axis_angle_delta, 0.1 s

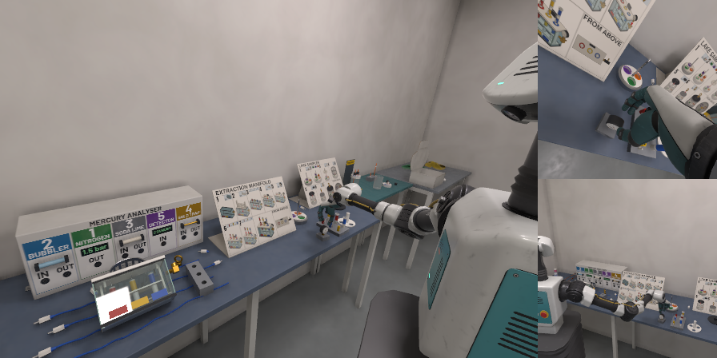R 429 -697 101, 0 0 -100, 89 -46 0, 34, tips 15 22 124, 24 71 126, 6 71 125, -10 41 66, -21 39 60. Base. Camera 158 427 685, 45 -83 -33, -86 -50 7

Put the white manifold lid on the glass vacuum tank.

position: 0.0 0.0 -0.6; gripper: 3.4; thumb: 0.0 0.0 0.0; index: 0.0 0.0 0.0; middle: 0.0 0.0 0.0; ring: 0.0 0.0 0.0; little: 0.1 0.0 0.0
base: 0.0 0.0 0.0
